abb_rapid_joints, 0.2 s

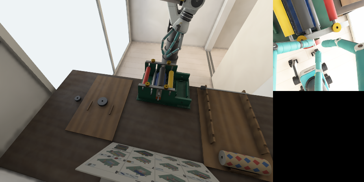R joints 108 22 -99 108 -92 101 42, 461 -57 181, 19 -32 -93, -75 -65 7, 19, tips 0 -18 197, 12 7 197, -14 8 197. Torso joints 313. Base. Camera 1149 -71 644, -61 -17 -77, -22 97 -4
MoveAbsJ [107.7,21.5,-98.9,107.6,-92.1,100.5,42.5], vmax, fine, tool0;
g_MoveTo 19.5;
Set_thumb [0.0,-18.5,197.4];
Set_index [12.3,7.1,196.8];
Set_middle [-13.6,8.0,197.3];
Set_torso [313.2];
Set_base [0.0,0.0,0.0];

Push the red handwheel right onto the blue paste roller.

MoveAbsJ [109.3,17.5,-103.0,123.1,-102.0,100.3,43.8], vmax, fine, tool0;
g_MoveTo 33.5;
Set_thumb [0.0,-24.1,199.8];
Set_index [20.5,11.8,199.9];
Set_middle [-20.2,11.6,199.9];
Set_base [0.0,-0.1,0.0];
